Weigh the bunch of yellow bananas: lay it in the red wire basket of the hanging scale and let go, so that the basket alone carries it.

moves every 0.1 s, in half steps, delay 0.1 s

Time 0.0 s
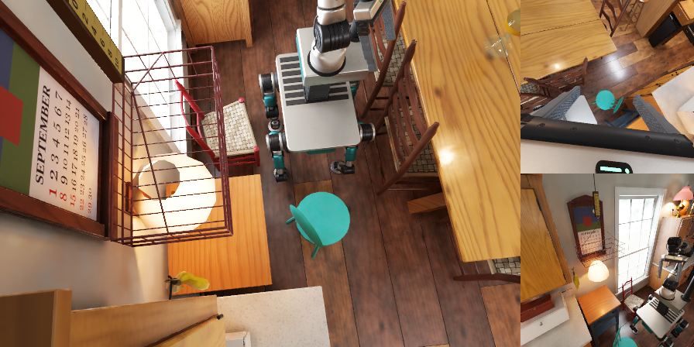C573 R575727404535585462451482415128e543709508

hold
R500494500
R500480500e500482500
R500462500e500464500
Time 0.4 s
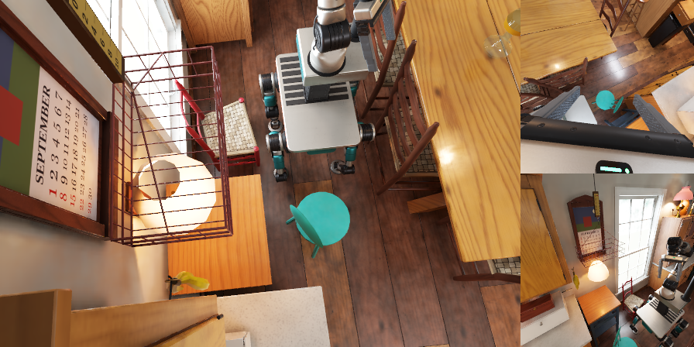C573 R575727404535585462451482415128e543709508

R500446500e500448498
R500438500e502444496
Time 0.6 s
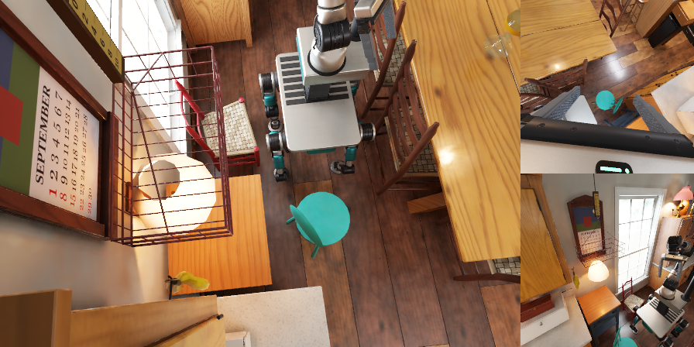C573 R575724404535585462451482415128e543707508

R500440500e502446496
R500446500e500448498
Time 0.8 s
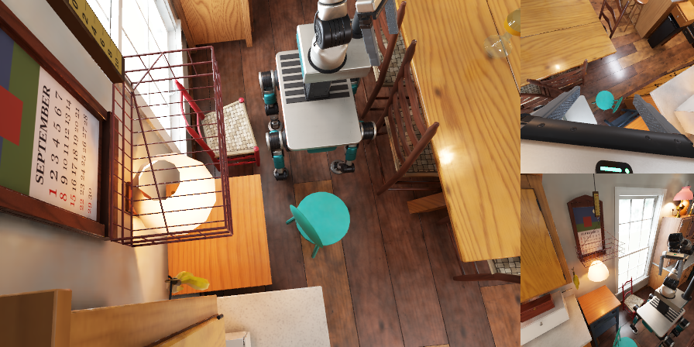C573 R575719404535585462451482415128e543702508

R500458500e498450504
R500474500e499462506
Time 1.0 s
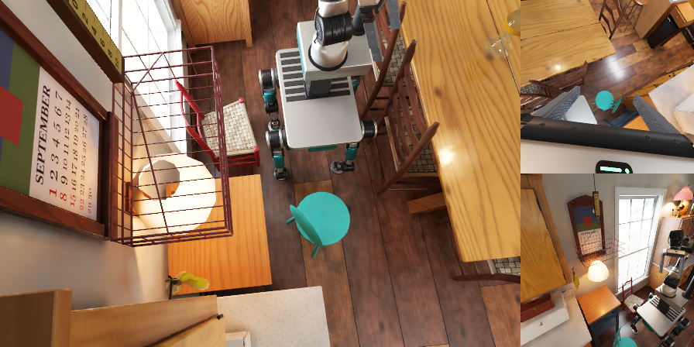C573 R575714404535585462451482415128e543698507

hold
hold
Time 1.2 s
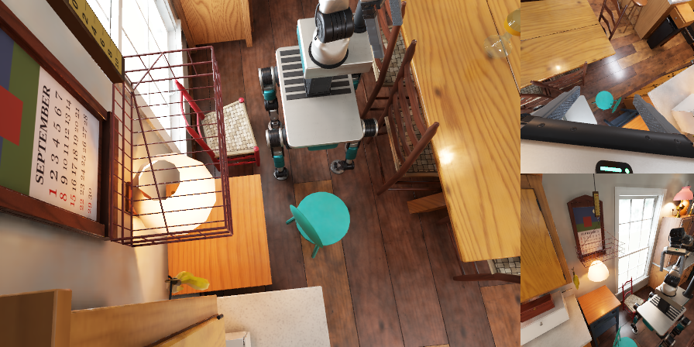C573 R575711404535585462451482415128e543694508

hold
R499510490500500502500
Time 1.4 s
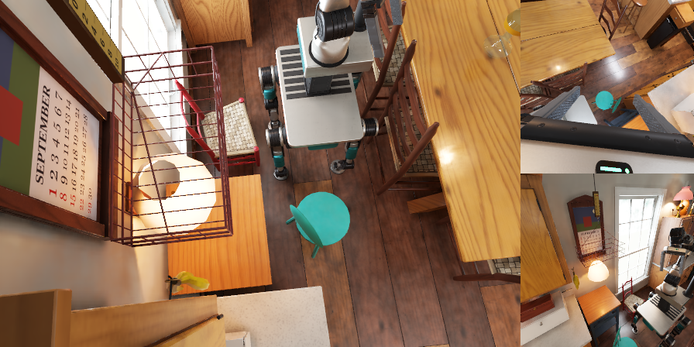C573 R575711405535585462451482415128e543693508

R500524478503502506500
R500550456503506512500
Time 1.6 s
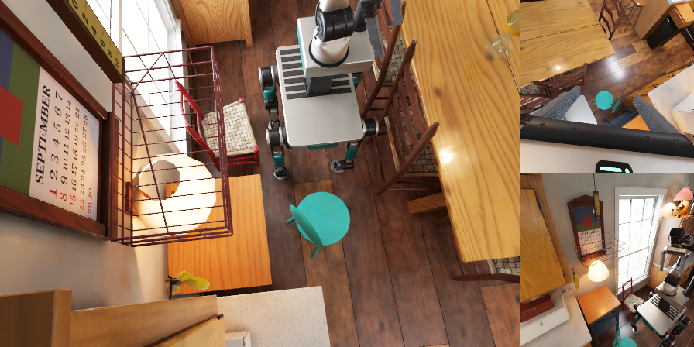C573 R575711404535585462451482415128e543693508

R502572436504508518500
R501588418504512522500
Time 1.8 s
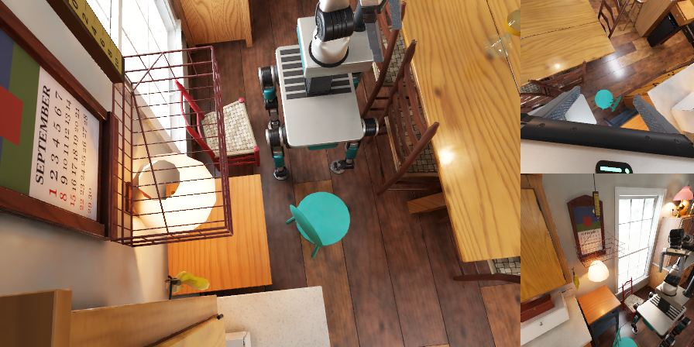C573 R575714401533587462451482415128e544692506

R498594408504514522500
R495594400502516522500
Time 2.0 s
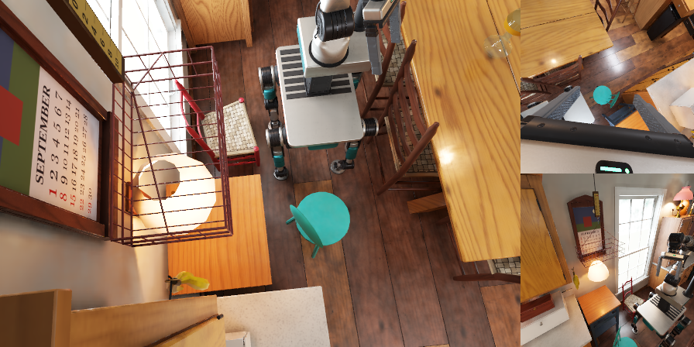C573 R576721395526589463449480416128e546690503

R493592398500516520500
R491588394497518516500
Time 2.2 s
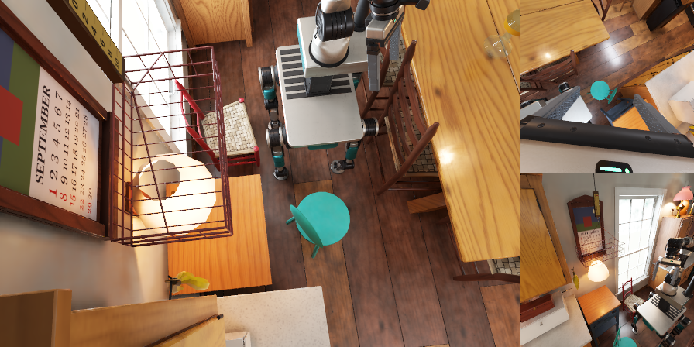C573 R575729387519591463447477418128e548688497

R488584391495520512500
R482580385493522511500
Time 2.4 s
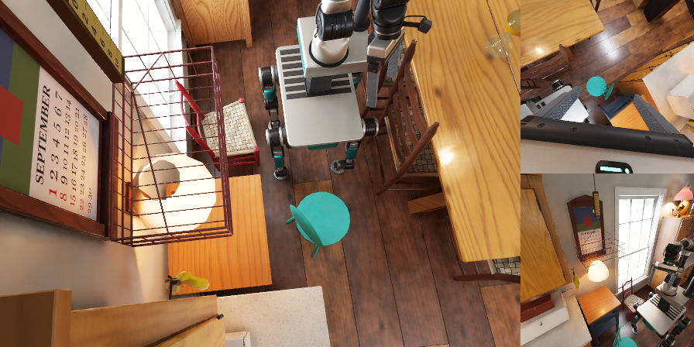C573 R575737378512592462445474421128e551686490

R478576384489522507500
R471570380486524503500
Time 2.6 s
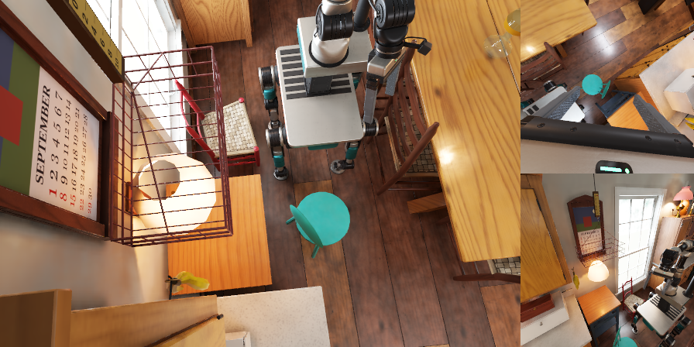C573 R574744369506592460441472425128e552685483

R465564381484524501500
R455558379482524498500
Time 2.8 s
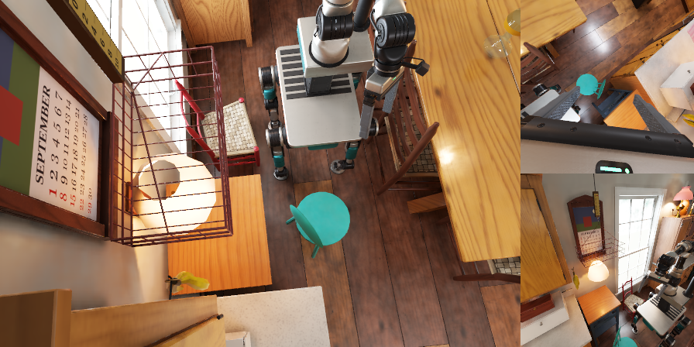C573 R572750359502590457436468430128e553684476

R449554380479524494500
R438550383477522488500
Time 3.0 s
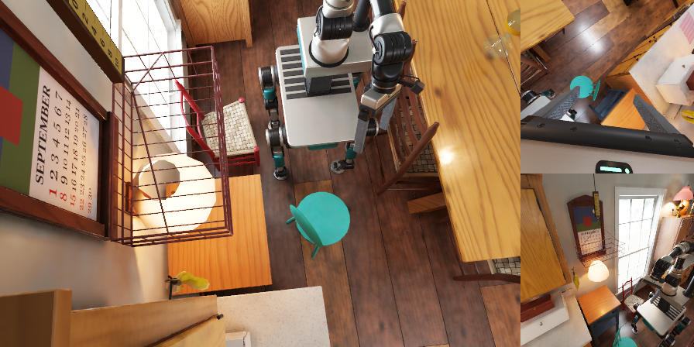C573 R568756349499588453432465436128e554684468

R430546388477520486493
R420542393475518484500
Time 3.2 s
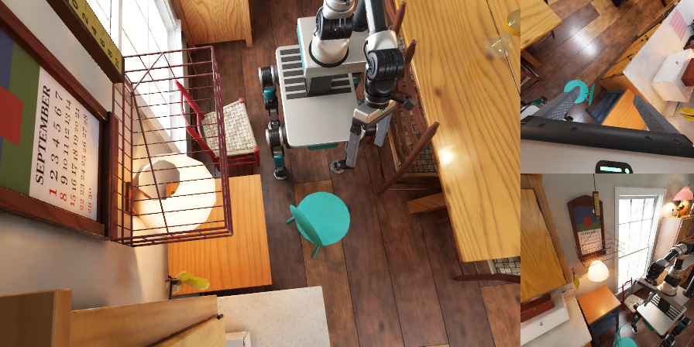C573 R564760339498586448427464442128e554685462

R415540397474516482492
R405538402474516480500
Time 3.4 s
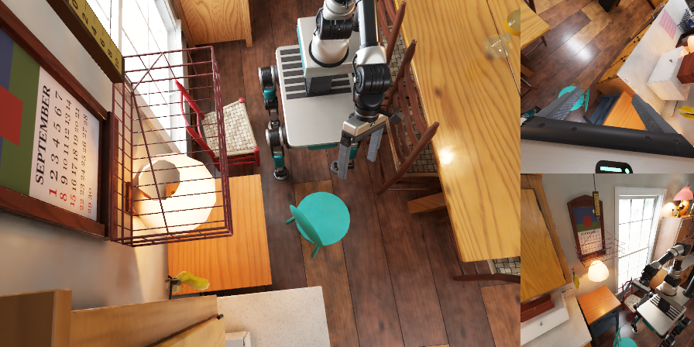C573 R558764329499582443422464449121e554686456

R399534406474514478495
R392532413474514478500
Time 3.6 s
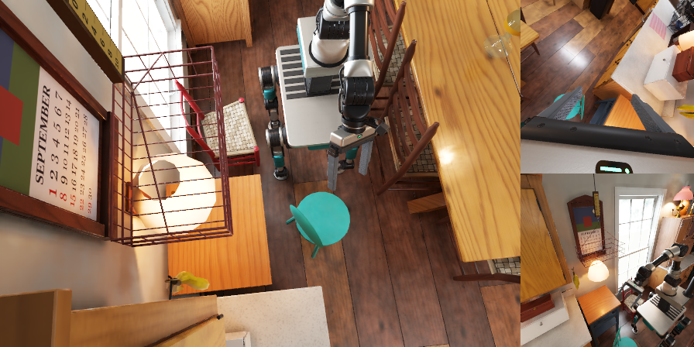C573 R551768321501578438418465454117e552687450

R389530419472514478496
R383530424472514478500
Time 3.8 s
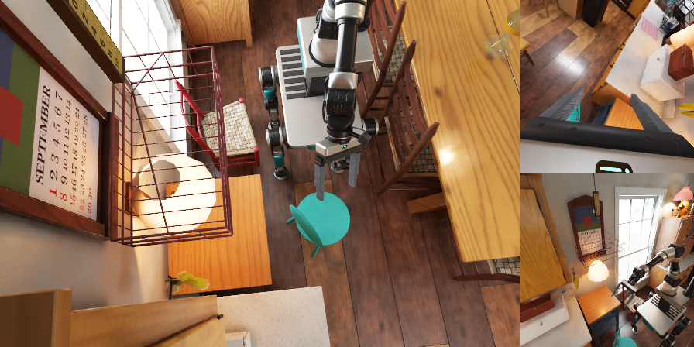C573 R543771314504574433414468460112e549688444

R379530428472514478497
R376528435470516479500
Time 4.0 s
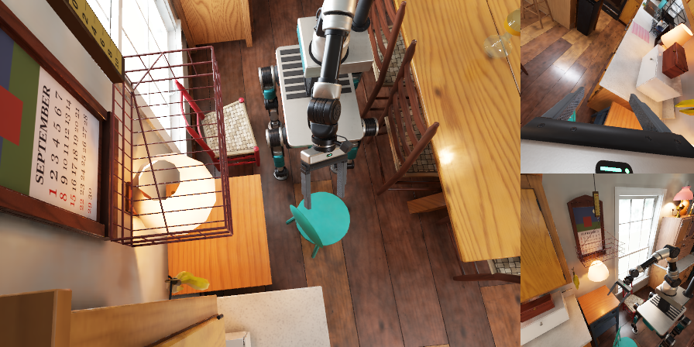C573 R533774307506568427411471465108e543691439

R374524439470516477496
R371522443468520477500
